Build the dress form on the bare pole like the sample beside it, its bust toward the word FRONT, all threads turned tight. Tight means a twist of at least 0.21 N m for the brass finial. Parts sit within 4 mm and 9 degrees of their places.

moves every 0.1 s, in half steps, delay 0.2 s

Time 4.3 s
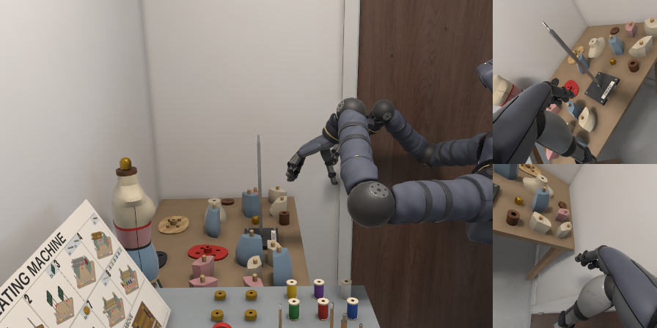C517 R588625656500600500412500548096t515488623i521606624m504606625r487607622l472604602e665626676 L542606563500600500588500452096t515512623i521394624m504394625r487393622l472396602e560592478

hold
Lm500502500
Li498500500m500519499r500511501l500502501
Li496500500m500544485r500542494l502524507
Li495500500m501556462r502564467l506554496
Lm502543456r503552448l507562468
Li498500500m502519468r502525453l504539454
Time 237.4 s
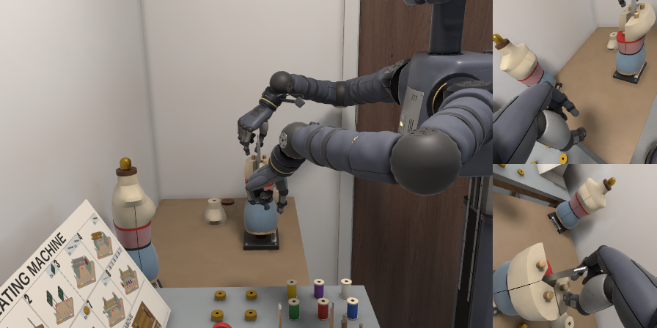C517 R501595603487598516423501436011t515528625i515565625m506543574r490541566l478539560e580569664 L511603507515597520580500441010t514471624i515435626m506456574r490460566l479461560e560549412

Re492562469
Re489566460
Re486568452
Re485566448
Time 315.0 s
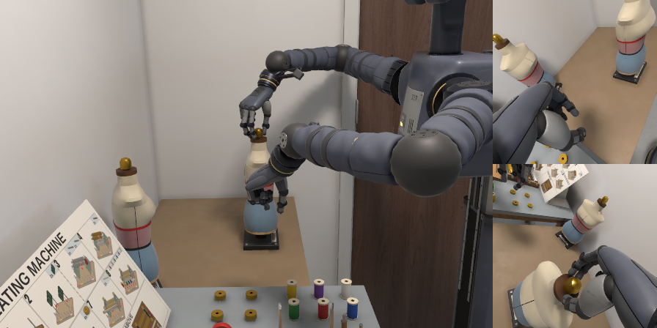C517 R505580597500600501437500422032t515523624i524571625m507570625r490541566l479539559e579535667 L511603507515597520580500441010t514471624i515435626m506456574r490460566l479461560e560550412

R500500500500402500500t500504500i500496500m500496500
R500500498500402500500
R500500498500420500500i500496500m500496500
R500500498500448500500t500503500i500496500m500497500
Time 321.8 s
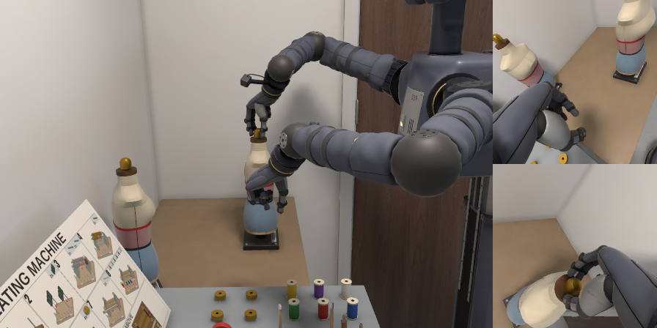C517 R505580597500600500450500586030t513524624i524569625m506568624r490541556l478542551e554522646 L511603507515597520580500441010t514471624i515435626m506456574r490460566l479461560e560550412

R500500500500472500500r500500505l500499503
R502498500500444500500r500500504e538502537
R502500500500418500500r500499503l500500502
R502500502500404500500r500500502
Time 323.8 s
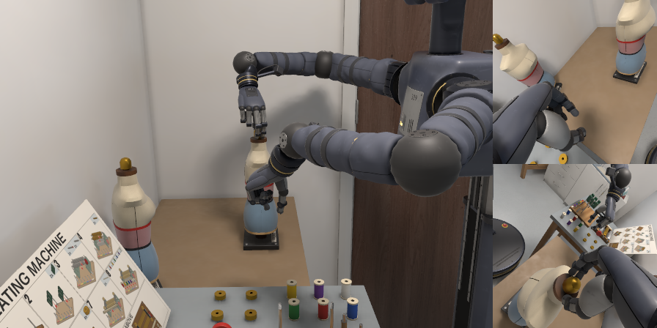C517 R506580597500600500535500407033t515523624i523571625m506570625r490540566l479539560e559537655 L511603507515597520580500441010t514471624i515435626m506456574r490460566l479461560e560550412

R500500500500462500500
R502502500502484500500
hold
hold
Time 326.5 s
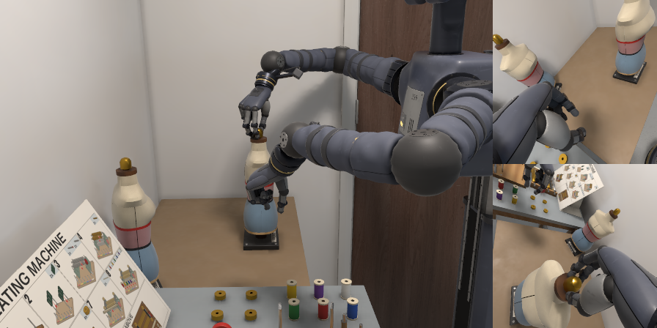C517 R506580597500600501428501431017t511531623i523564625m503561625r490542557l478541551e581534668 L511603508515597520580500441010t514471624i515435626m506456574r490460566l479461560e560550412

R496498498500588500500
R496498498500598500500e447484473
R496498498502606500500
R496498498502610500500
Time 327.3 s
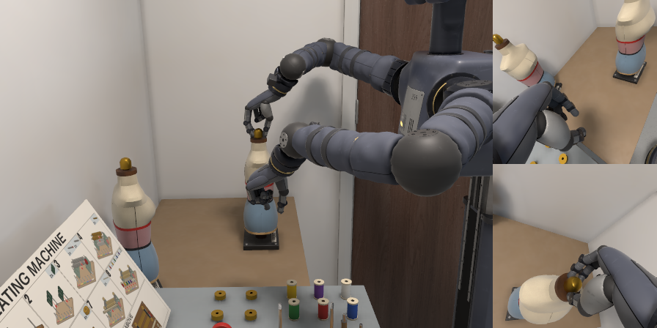C517 R506580597500600499423501563017t509531623i523563625m504562625r490543556l478542551e559524652 L511603507515597520580500441010t514471624i515435626m506456574r490460566l479461560e560550412

R498496502504556499500e474450448
R498496502502530498500
hold
Rt519538480m501481490
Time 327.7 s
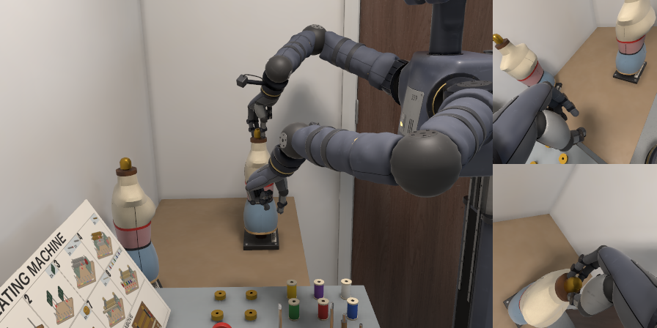C517 R506580597500600500465500594017t508531623i523563624m504563625r490543556l478542551e552515642 L511603507515597520580500441010t514471624i515435626m506456574r490460566l479461560e560550412

hold
Rt515528489i498486495m501486494
Rt504509498i499496499m501496499
Rt500499500i500501500m501501500
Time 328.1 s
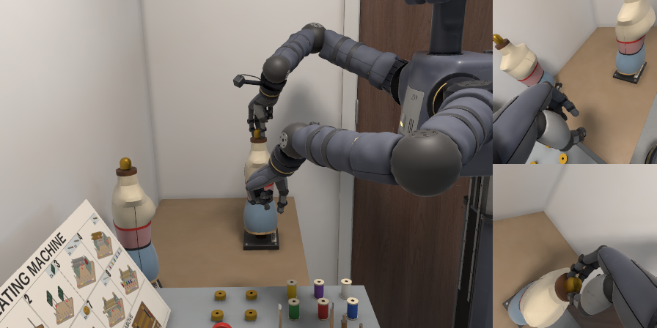C517 R506580597500600499466501594017t508531623i524563625m503562624r490543556l478542551e552515642 L511603507515597520580500441010t514471624i515435626m506456574r490460566l479461560e560550412

Rt500498500i499502500m500502500
Rt501498500i500504500m500504500
Rt501496500i500505500m500505500
Rt505492500i500508500m501508500r500499502l500499501
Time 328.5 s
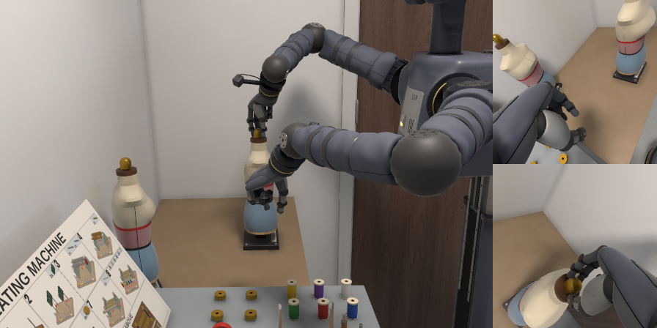C517 R505580597500600499467500594023t507527623i524565625m503565625r490543556l478542551e552515641 L511603507515597520580500441010t514471624i515435626m506456574r490460566l479461560e560550412

Rt507493500i500504500m502505500r500498506l501498505
Rt506496501i500503500m502503500r500498505l500498504
Rt503500501r500497505l501498506
Rt501501501m501500500r500498503l500499504
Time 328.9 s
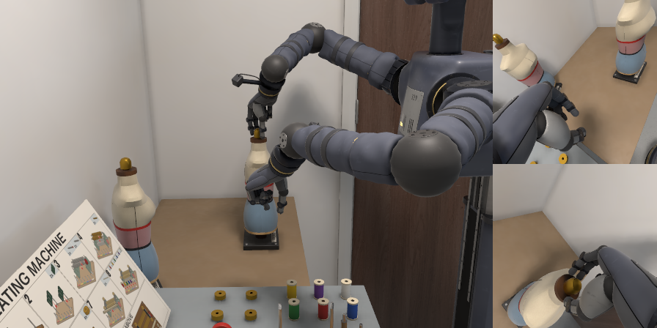C517 R505580597500600500467500594037t513520623i524572625m505572625r490541561l479540554e552515641 L511603507516597520580500441010t514471624i515435626m506456574r490460566l479461560e560550412

Rr500499503l501499504
hold
Rt501500500i500500501r500500502
Rr500501501
R500500500500498500500t501501500i500501500r500501501
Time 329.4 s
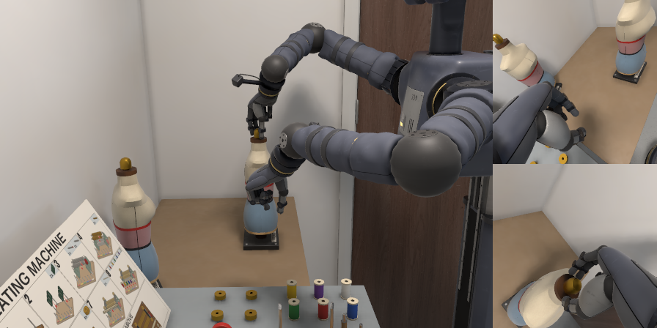C517 R505580597500600500467500594036t515521624i524572625m506572625r490539565l479539559e552515641 L511603507516597520580500441010t514471624i515435626m506456574r490460566l479461560e560550412

R500500500500484500500t500506499i500498499m500498499
R500500500500466500500t500501500i500498500m501500500
R502498502500444500500t500506499i500496500m500498500e534502537
R502498502500424500500t501509498i499494499m500496499r500500497l500500498
R502500500500416502500t500499500i500501500m500500501r500500501l500501500e557518558
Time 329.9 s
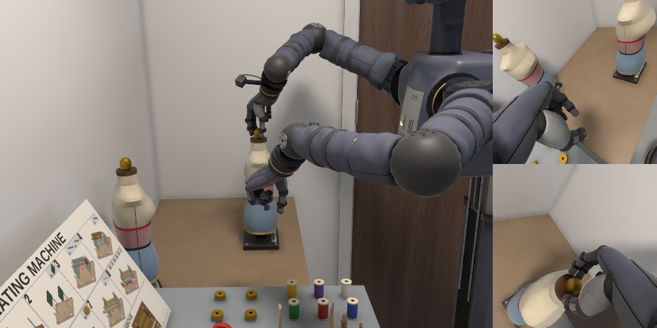C517 R505580597501600500450500587032t515524624i524571625m507571625r490540566l479539559e556515646 L511603507516597520580500441010t514471624i515435626m506456574r490460566l479461560e560550412

R500500500500422502500t499496501m500501501l500500501
R500500502500440500500t498495501m500502501
R500500502498460500500i500501500
R500500500500480500500t500499500
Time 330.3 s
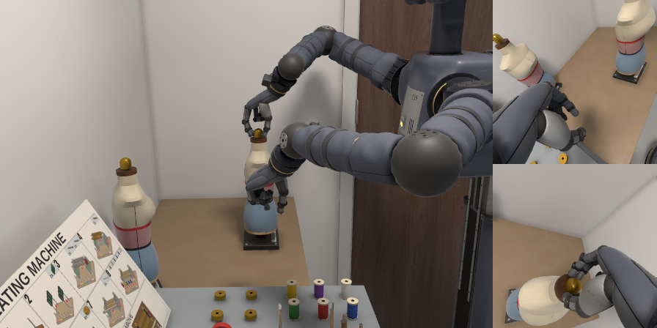C517 R505580597500600500411500545032t515524624i524571625m506571625r490540566l479539559e567520657 L511603507515597520580500441010t514471624i515435626m506456574r490460566l479461560e560550412

R500500498500494500500
hold
Rt500506500i500496500m500495500
hold
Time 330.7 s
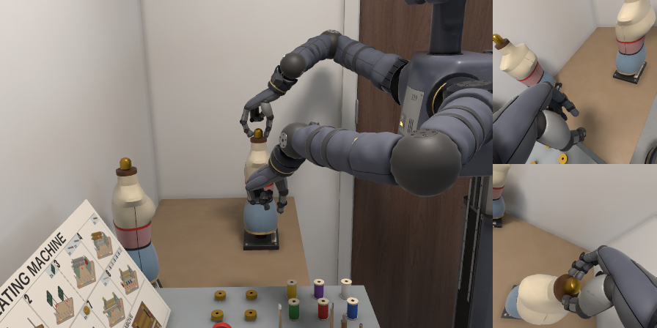C517 R506580597500600500405500532033t515522624i524571625m506571625r490540566l479539560e569521659 L511603507516597520580500441010t514471624i515435626m506456574r490460566l479461560e560550412

Ri500496500m500495500
Rt500499500i500496500m500495500
Rt500499500i500496500m500495500
Ri500496501m500499500
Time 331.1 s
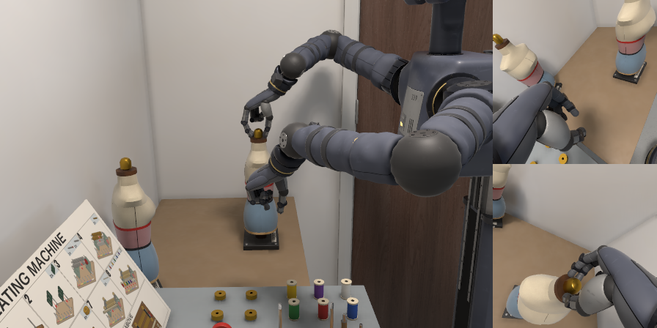C517 R506580597500600500405500532025t515526625i524567625m506566625r490540566l479539560e569521659 L511603507515597520580500441010t514471624i515435626m506456574r490460566l479461560e560550412

Ri500496500
Ri500495500
Rt500503499i500498499m500498499
Rt501516496i499492497m500492497r500500498l500501498
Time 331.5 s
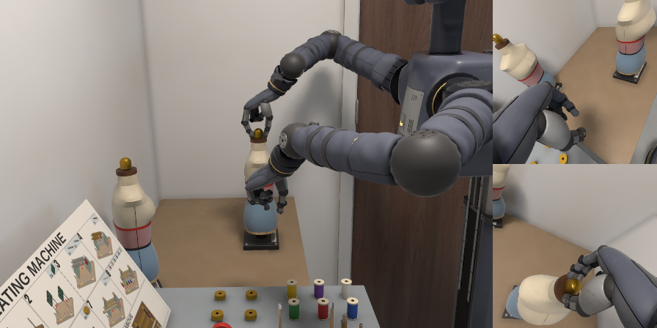C517 R505580597500600500405500532024t515525625i524563626m506564626r490540566l479539560e569521659 L511603507516597520580500441010t514471624i515435626m506456574r490460566l479461560e560550412

Rt502523493i498489496m499489495r500500497l501500497
Rt502526492i498487496m499488495
R500498500500504502500t502528490i497485495m499487494r500500497l501500497
R500498502500516502500t502530489i497484494m500486494r500500497
R500498502500532500500l500500497e477480477
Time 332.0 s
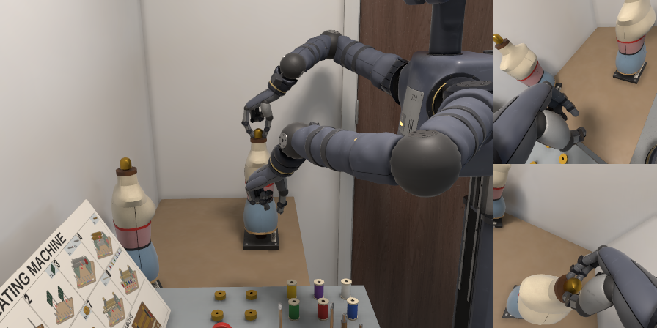C517 R505580597500600500406500534019t515528624i524561625m506562625r491540563l479539557e569521659 L511603507516597520580500441010t514471624i515435626m506456574r490460566l479461560e560550412

R500498502500556498500t503532487m499485493r500500497l500500498
R500498502500576500500t506536485i497483493m499483492l500500498
R502496502502584500500t509539482i497482492m498480490r499500497l500501498e441476438
R504496502502582498500t513540480i497483492m499478489l500501498
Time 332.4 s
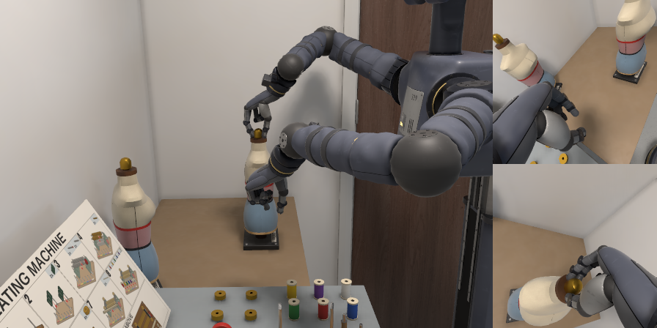C517 R505581596500600499425500567018t508528624i524558625m507563625r491540560l479539554e561517651 L511603507516597520581500441010t514471624i515435626m506456574r490460566l479461560e560550412

R506496503500564498500t517540481r500501498
R504494502500542500500t519539481i495485493l500501499
R502494500500522500500t520539481m494477488l500501499
Rt522539481i494484493m494476488r499501499
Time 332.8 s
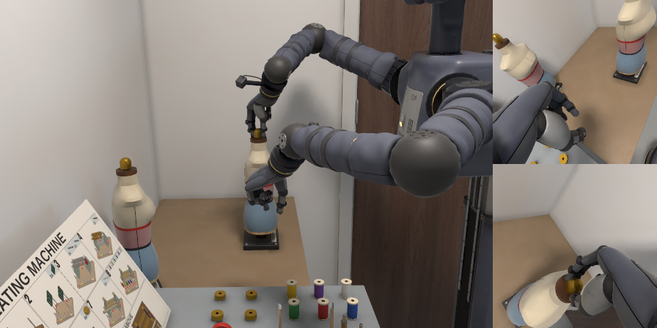C517 R505581597500600500464500593015t504530623i526557624m511564625r490540557l479540552e552515642 L511603508516597520580500441010t514471624i515435626m506456574r490460566l479461560e560550412

Rt522539480i496481491m494478488l500501499
hold
Rt516529489i497485494m499486493
Rt503508498i496494498m503498499
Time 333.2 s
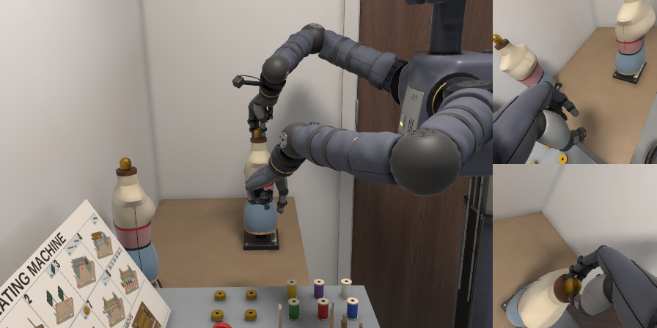C517 R506581597500600500467500594013t509531623i527560625m503557623r490541557l478542551e552516642 L511603508515597520580500441010t514471624i515435626m506456574r490460566l479461560e560550412

Rt496498500i496500500m505506502l500499500 L498502498
Rt496497500i498501500m504507502
Rt498496499i499502499m502507501
Rt501496500i499503500m501505500r500500501l501500501
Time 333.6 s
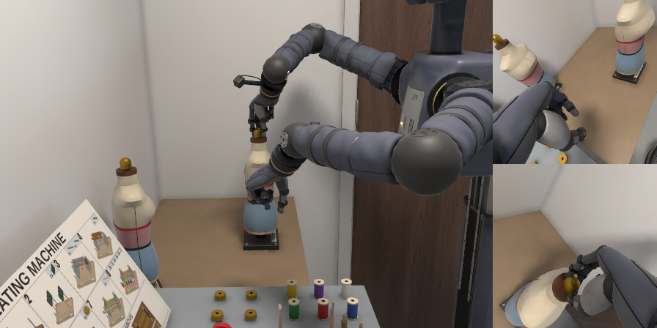C517 R506580598500600500468500595020t506528623i525563626m508563625r490541556l478541551e552515641 L511603508515597520580500441010t514471624i515435626m506456574r490460566l479461560e560550412

Rt506492501i499510500m500510500r501498503l501500503
Rt507494501i499508500m499510500r500499506l501499503
Rt506497501m498506500l501498506
Rt504500500i500502500m498500500r500500503l500499504
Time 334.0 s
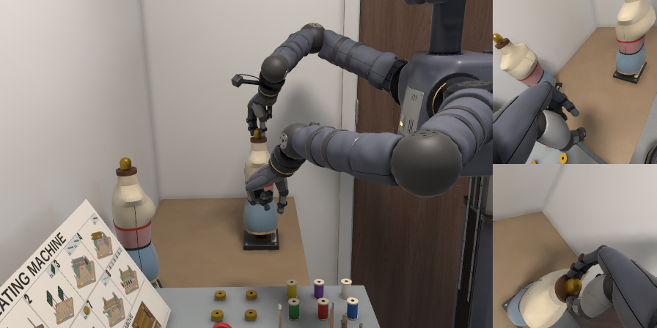C517 R505580597500600500467500594036t510521624i524570625m508573625r490540559l478541553e552515641 L511603507515597520581500441010t514471624i515435626m506456574r490460566l479461560e560550411

Rr500500502l500500503
Rt502501500m500498500r500500502l500500502
Rr500500502
Rr500500502
Rr500500502l500500501
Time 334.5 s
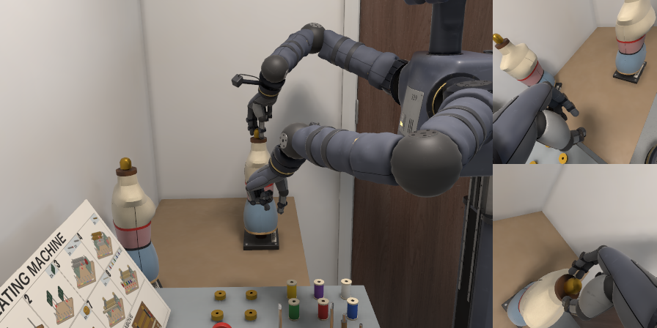C517 R505580597500600500467500594036t515521624i524572625m507573625r490540564l478539559e552515641 L511603507515597520580500441010t514471624i515435626m506456574r490460566l479461560e560550412

R500494500e504488497
R502474498e513464492
R507450491t500494500i500506500m500506500e516454488
R522438467t500486500i500514500m500514500e512442471
R536442440t500479500i500521500m500521500e508432451 L500500500
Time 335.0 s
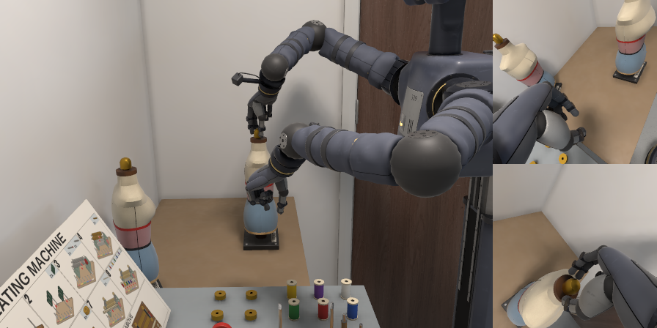C517 R506576597500600500467500594036t515521624i524572625m507573625r490540566l478539559e554509640 L511603507516597520580500441010t514471624i515435626m506456574r490460566l479461560e560550412

R547458421e507428432
R552472412t500490500e502438426
R552478410e504442420
R551480416e508448422
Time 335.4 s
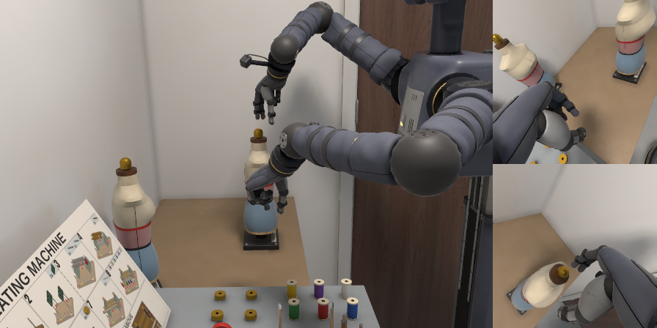C517 R514565583500600500467500594077t515502624i524593625m507593625r490540566l478539559e555495626 L511603507516597520580500441010t514471624i515435626m506456574r490460566l479461560e560550412

R545482429e515452427
R536486442e516462442
R526490457
R516492474
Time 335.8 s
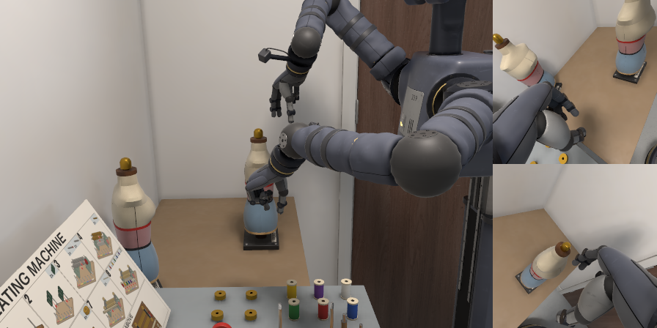C517 R524561566500600501467499594080t515499624i524594625m507594625r490540566l478539559e558484610 L511603507515597520580500441010t514471624i515435626m506456574r490460566l479461560e560550412

R506496489
hold
hold
hold
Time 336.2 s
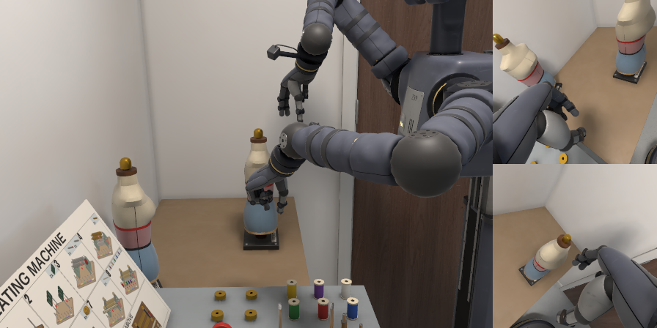C517 R527560560500600500467500594080t515499624i524594625m507594625r490540566l478539559e558483607 L511603507516597520580500441010t514471624i515435626m506456574r490460566l479461560e560550412

R502500500
hold
hold
hold
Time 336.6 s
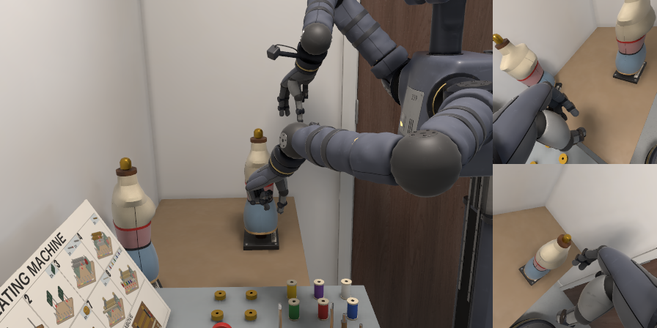C517 R528560561500600500467500594080t515499624i524594625m507594625r490540566l478539559e558483607 L511603507515597520580500441010t514471624i515435626m506456574r490460566l479461560e560550412

hold
hold
hold
hold
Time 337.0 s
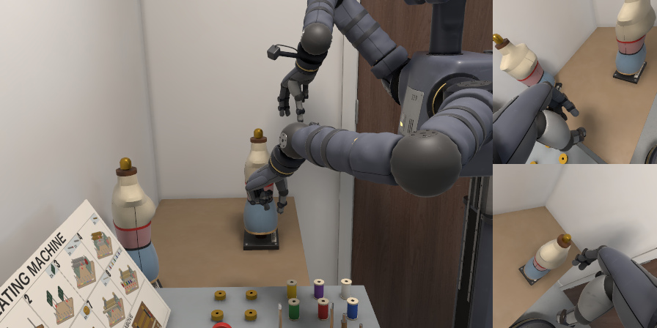C517 R528560561500600500467500594080t515499624i524594625m507594625r490540566l478539559e558483607 L511603507515597520580500441010t514471624i515435626m506456574r490460566l479461560e560550412

hold
hold
R500500500
done
